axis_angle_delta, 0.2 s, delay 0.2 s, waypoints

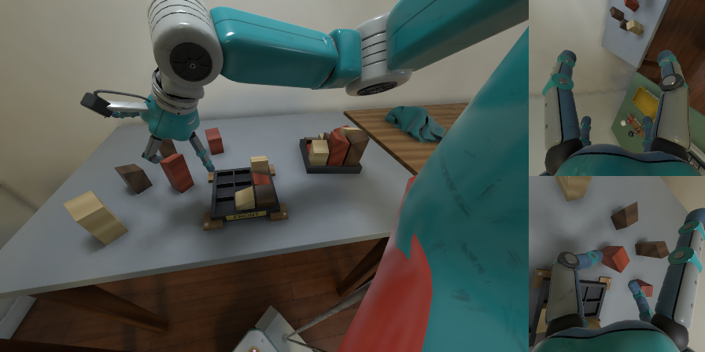R 481 -137 156, 56 16 -81, 47 -87 15, 55, tips 0 -34 123, 95 0 109, 0 34 123, -95 0 110. L 264 403 393, 65 -55 -52, -75 -55 -36, 126, tips 0 73 123, 73 0 123, 0 -73 123, -73 0 123. Base. Head -46 43. Camera 133 -60 352, 51 -52 -68, -72 -70 0

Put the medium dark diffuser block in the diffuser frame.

right position: 8.4 5.4 2.2; rotation: 0.27 0.57 -0.78 15.5; gripper: 5.5; thumb: 0.0 0.1 0.0; index: 0.1 0.0 -0.1; middle: 0.0 0.0 0.0; ring: -0.1 0.0 -0.1
left position: 0.0 0.1 -0.1; rotation: 0.05 -0.16 0.99 0.4
base: 0.0 0.0 0.0
head: 0.5 0.3
